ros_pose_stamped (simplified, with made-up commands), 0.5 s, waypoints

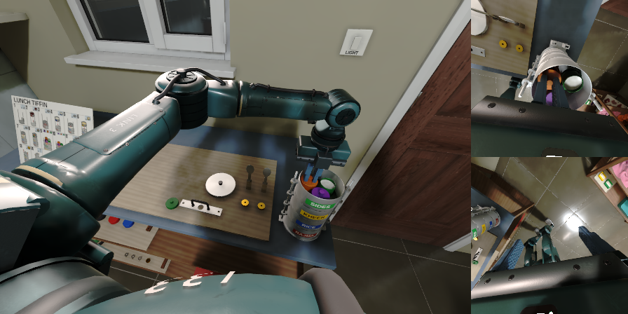R 279 -380 380, 0 1 -100, -48 -88 -1, 110. L 501 -25 219, 1 -1 -100, 19 -98 1, 11. Base. Head 23 43. Camera 104 33 612, 68 29 -68, 39 -92 0
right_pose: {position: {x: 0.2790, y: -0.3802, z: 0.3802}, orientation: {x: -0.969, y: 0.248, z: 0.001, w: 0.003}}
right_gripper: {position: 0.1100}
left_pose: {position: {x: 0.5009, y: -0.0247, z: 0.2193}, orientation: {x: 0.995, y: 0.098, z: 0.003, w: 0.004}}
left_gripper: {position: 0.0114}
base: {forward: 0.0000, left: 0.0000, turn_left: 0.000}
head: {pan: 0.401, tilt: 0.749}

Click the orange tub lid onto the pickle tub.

right_pose: {position: {x: 0.2806, y: -0.3806, z: 0.3797}, orientation: {x: -0.969, y: 0.248, z: 0.002, w: 0.003}}
left_pose: {position: {x: 0.5010, y: -0.0248, z: 0.2184}, orientation: {x: 0.996, y: 0.093, z: 0.002, w: -0.001}}
left_gripper: {position: 0.0243}
base: {forward: 0.0000, left: -0.0001, turn_left: 0.000}
head: {pan: 0.398, tilt: 0.749}
